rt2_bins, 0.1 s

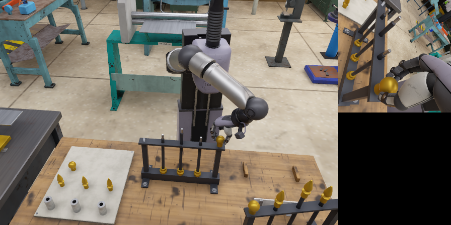R 483 -43 232, 0 0 -100, -69 -72 0, 24, tips 13 19 104, 20 55 106, 6 56 105, -8 36 47. Base. Camera 1178 -276 906, -79 6 -61, 7 100 0

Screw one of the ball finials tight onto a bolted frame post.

0 128 128 128 128 128 88 227 128 128 128 128 128 128 128 128 128 128 128 128 128 128 128
